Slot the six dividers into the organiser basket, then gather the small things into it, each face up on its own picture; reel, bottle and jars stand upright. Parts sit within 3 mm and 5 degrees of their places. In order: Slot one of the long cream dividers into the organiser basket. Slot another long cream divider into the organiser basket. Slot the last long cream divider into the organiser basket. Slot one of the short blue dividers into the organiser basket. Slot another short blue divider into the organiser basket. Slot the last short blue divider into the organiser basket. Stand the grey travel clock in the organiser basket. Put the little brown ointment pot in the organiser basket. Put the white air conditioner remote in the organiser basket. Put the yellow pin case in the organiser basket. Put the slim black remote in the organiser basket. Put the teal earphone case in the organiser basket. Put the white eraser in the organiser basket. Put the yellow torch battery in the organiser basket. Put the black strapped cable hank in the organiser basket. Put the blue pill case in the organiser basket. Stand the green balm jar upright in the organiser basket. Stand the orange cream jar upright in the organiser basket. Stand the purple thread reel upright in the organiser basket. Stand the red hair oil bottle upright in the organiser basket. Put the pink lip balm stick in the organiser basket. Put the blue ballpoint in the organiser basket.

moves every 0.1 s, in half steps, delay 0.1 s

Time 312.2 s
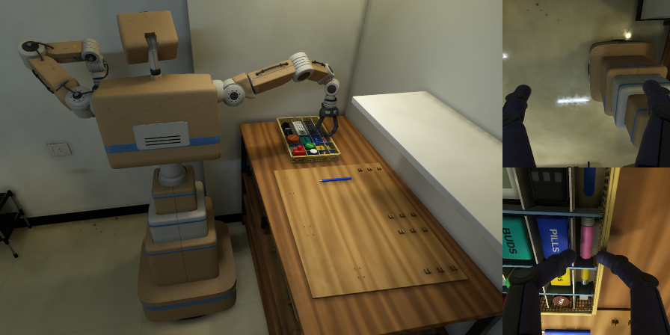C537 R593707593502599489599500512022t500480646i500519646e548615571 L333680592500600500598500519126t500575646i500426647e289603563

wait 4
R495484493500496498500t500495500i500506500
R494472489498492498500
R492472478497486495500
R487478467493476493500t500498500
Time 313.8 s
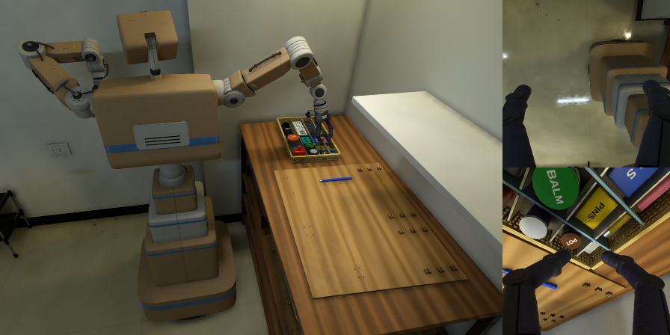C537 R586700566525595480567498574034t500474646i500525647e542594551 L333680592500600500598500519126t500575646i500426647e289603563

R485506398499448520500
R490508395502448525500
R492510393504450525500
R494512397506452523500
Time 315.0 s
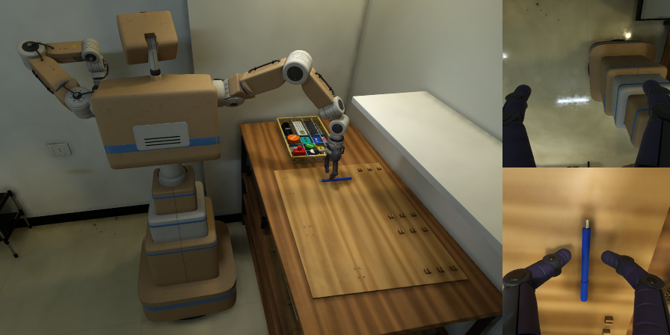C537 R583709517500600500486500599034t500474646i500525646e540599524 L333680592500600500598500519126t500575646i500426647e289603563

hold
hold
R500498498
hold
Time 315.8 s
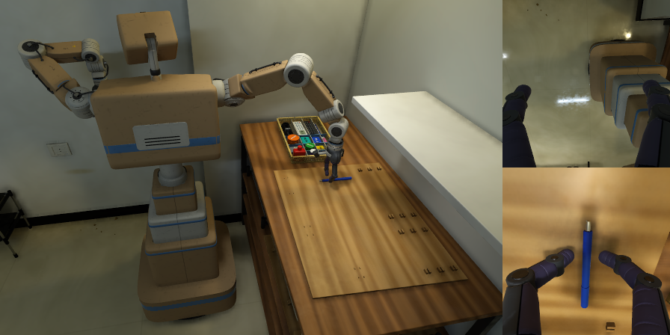C537 R583713516500600500486500599026t500479646i500522647e541601524 L333680592500600500598500519126t500575646i500426647e289603563

R500512498t500505500i500495500
R498504498t500505500i500495500
Rt500505500i500495500
Rt500505500i500495500
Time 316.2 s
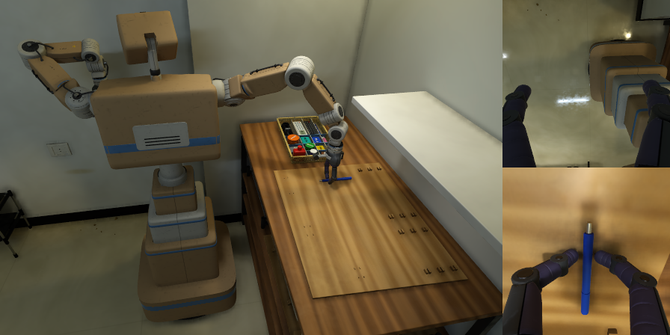C537 R583715516500600500486500599017t500483646i500517646e542603524 L332680592500600500598500519126t500575646i500426647e289603563

Rt500505500i500495500
Rt500505500i500495500
Rt500505500i500495500
Rt500502499i500498499
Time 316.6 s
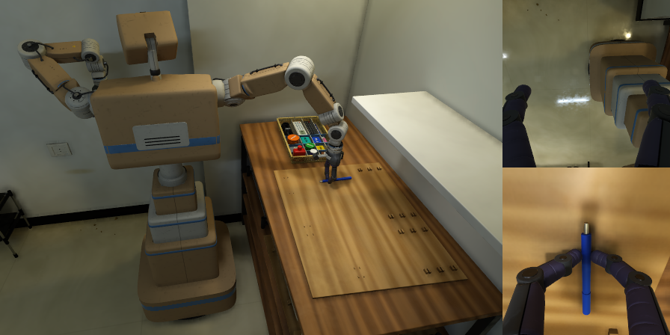C537 R583715516500600499486501599008t500487647i500512647e542603524 L332680592500600500598500519126t500575646i500426647e289603563

Rt500505498i500493497
Rt500508496i500489495
hold
R500492502i500489496
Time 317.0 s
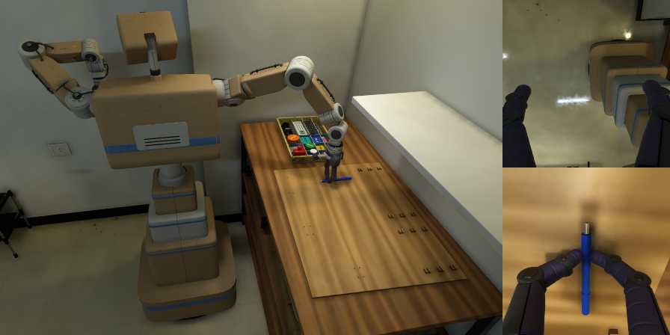C537 R583715516500600500486500599006t500488646i500511646e542603524 L333680592500600500598500519126t500575646i500426647e289603563

R499478504
R502464513501506496500
R505460529501514492500
R513460553505522485500
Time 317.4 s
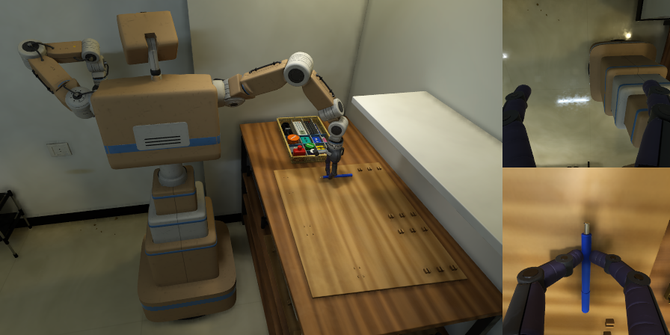C537 R583712518501600500488500599006t500489646i500511646e540600525 L333680592500600500598500519126t500575646i500426647e289603563

R521462579508530479500
R526462598513540474500
R526464606515544472500e489476514
R527466612517546474500
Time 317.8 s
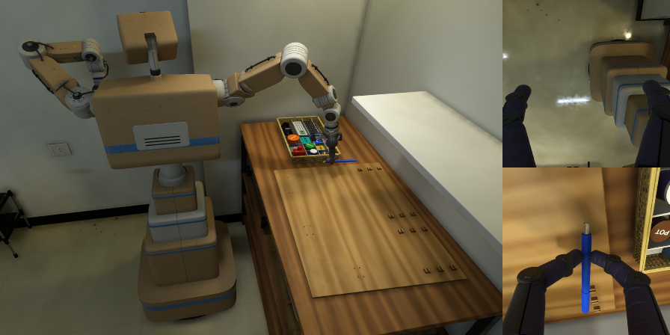C537 R589703538519598504514493599006t500489646i500511646e536593526 L333680592500600500598500519126t500575646i500426647e289603563

R526470616522548477500
R523472614525548484500
R517472615528546493500
R510476619530544501500
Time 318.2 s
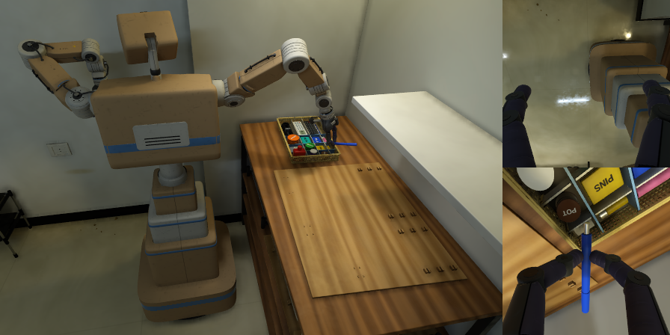C537 R594697563535593509546475585006t500489646i500511646e537591531 L333680592500600500598500519126t500575646i500426647e289603563

R505478621531542509500
R500482618529538517500
R494484619530536526500
R491488612529534533500
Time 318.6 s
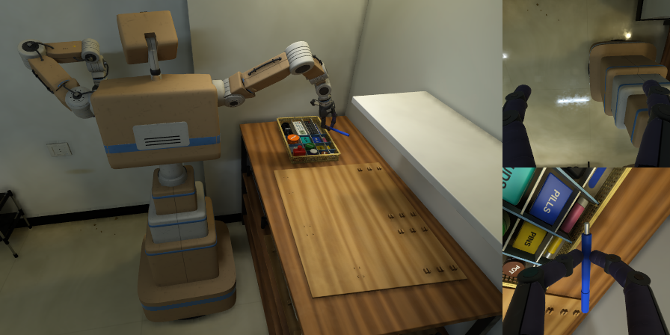C537 R595693588531593518569465563006t500489646i500511646e542596540 L333680592500600500598500519126t500575646i500426647e289603563

R489490608526534537500
R488492603522534538500
R487494599520534538500
R490498583517530531500
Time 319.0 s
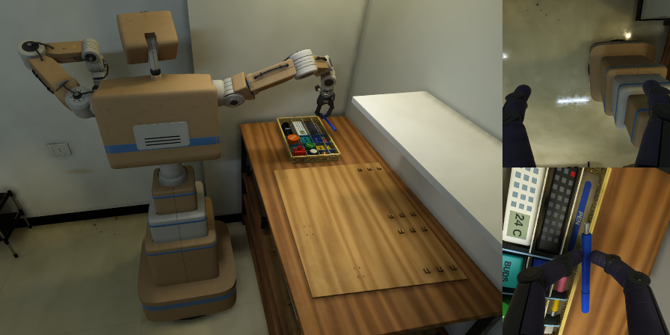C537 R591691615509595530593481533006t500489646i500511646e548606551 L333680592500600500598500519126t500575646i500426647e289603563

R491500563514526527500
R493502541509518520500
R495506528506512513500
R497510516503508507500
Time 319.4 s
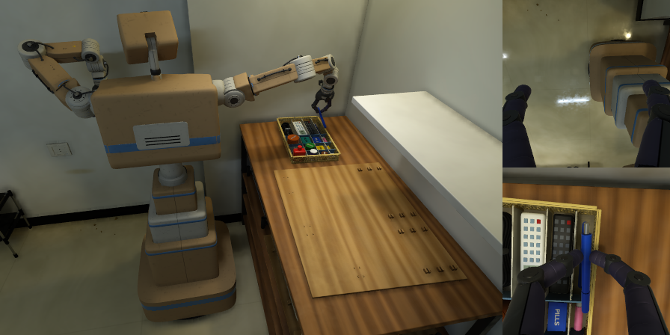C537 R589692628496593537599498515006t500489646i500511646e550614563 L333680592500600500598500519126t500575646i500426647e289603563

R497514508502504502500
R498510502502502500500
hold
R498498498
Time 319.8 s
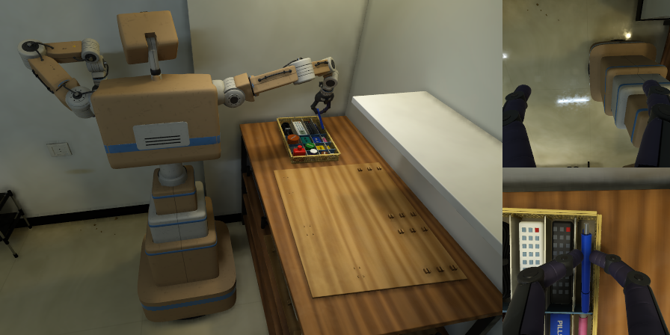C537 R589696630495592538599500512006t500489646i500511646e550618566 L333680592500600500598500519126t500575646i500426647e289603563

hold
hold
R496508497498500500500
R494522497494502499500
R496532497
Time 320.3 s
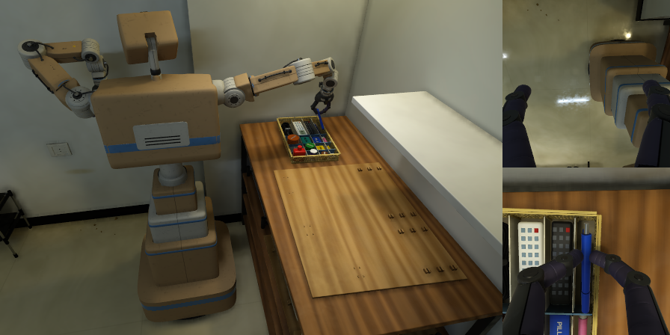C537 R589696631495592538599500512006t500489646i500511646e550618566 L333680592500600500598500519126t500575646i500426647e289603563

R499532496
R497528495
R497522495
R497514493
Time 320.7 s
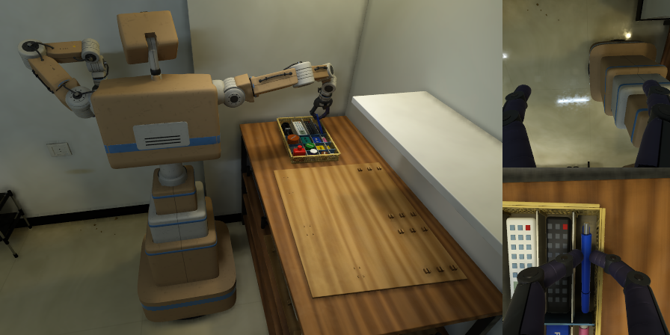C537 R588704631496593536599500511006t500489646i500511646e551623568 L333680592500600500598500519126t500575646i500426647e289603563

R497506495
hold
R499498496
hold
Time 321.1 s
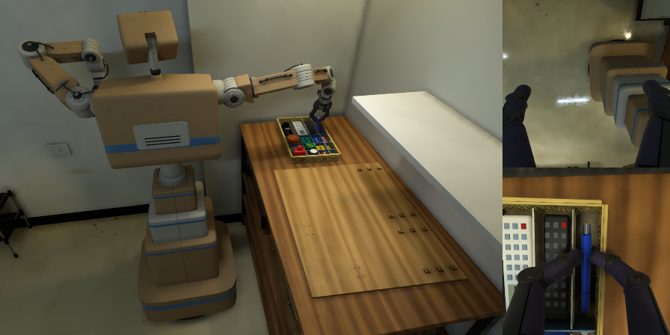C537 R588707630496593536599500511006t500489646i500511646e551624567 L333680592500600500598500519126t500575646i500426647e289603563

hold
Rt500505498i500491496
Rt500502500i500497499
Rt500499500i500501500
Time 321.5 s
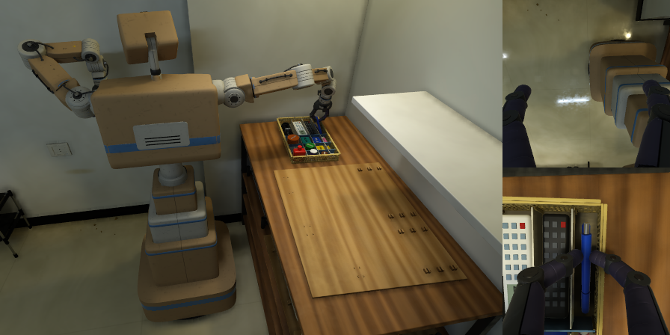C537 R589707630496593536599500511006t500488646i500511646e551624568 L333680592500600500598500519126t500575646i500426647e289603563

Rt500497500i500503500
Rt500496499i500504500
hold
Rt500498500
